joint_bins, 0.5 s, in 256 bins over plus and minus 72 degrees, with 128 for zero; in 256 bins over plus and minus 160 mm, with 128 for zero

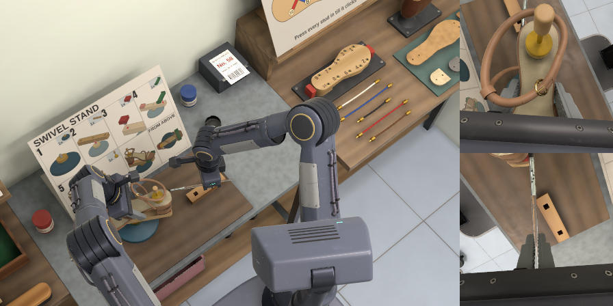R joints 7 40 16 104 -42 48 -28, 464 -176 943, 0 0 -100, 91 -42 0, 5. L joints -12 60 -5 74 16 59 65, 526 10 926, -22 -45 -86, -90 44 0, 52. Torso joints 589. Base. Camera -161 325 2590, 35 -32 -88, -62 -78 4

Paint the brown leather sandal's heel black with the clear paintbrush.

108 122 117 148 131 115 198 0 128 128 128 128 128 128 128 75 128 128 128 128
